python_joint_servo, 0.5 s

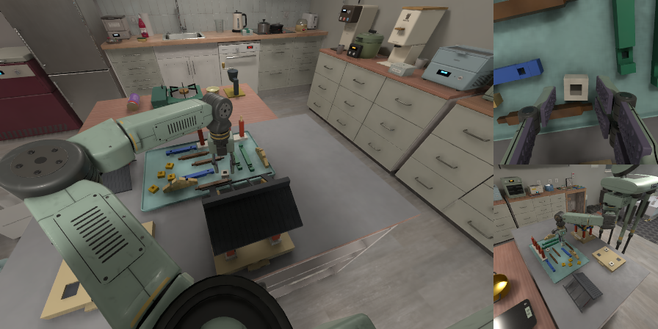R joints -43 107 91 103 74 85 -51, 713 -85 850, -1 0 -100, -15 -99 0, 46. Torso joints 598. Base. Camera 234 -25 1331, 68 -21 -70, -30 -95 0
arm.servo_j([-0.744, 1.861, 1.596, 1.804, 1.290, 1.486, -0.892])
arm.gripper.move(0.046)
torso.move(0.598)
base.move(0.000, 0.000, 0.000)

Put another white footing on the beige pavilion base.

arm.servo_j([-0.745, 1.839, 1.625, 1.823, 1.326, 1.453, -0.904])
arm.gripper.move(0.021)
